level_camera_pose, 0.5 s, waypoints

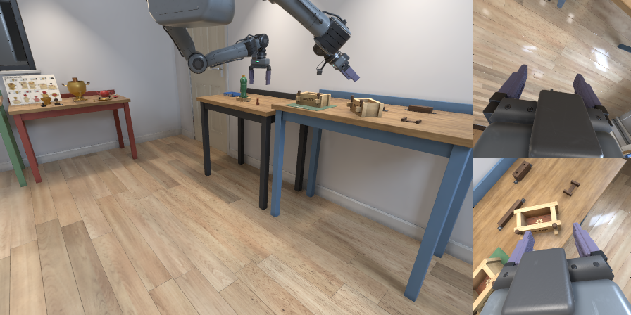R 556 96 1264, 75 66 -5, -9 2 -100, 80. L 127 134 1460, 0 100 0, 82 0 -57, 94. Base. Camera 1148, 0 37 93, 100 1 0
R639524566575566495491502400080 L532534615500600500582500443094 B500500500

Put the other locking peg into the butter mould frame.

done
